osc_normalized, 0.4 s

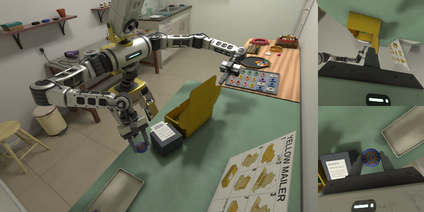R 478 -311 119, 34 -6 -94, -17 -99 0, 49. L 528 265 165, -4 -87 -50, 100 -5 0, 0. Base. Camera 875 -536 672, -59 52 -62, 72 69 -10

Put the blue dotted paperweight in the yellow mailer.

[-0.128, 0.557, 0.002, 0.000, 0.000, 0.000, 0.29, 0.000, 0.000, 0.000, 0.000, 0.000, 0.000, 1.00, 0.000, 0.000, 0.000]
